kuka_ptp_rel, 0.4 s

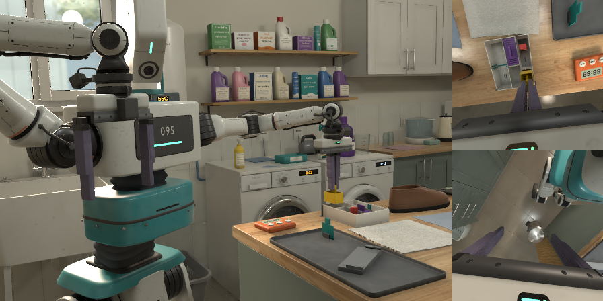R joints 2 130 30 130 -40 85 -132, 269 -258 1132, 0 0 -100, 0 100 0, 128. L joints 107 98 -98 85 -93 99 -42, 312 637 973, 0 0 -100, -48 -88 0, 5. Torso joints 371. Base. Camera 893 -782 1279, -58 80 -11, 81 58 -4

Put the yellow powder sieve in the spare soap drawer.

L: PTP_REL {A1 -1.01, A2 0.25, A3 -0.94, A4 0.18, A5 0.26, A6 -1.93, A7 0.02}
L: GRIP(0.0)
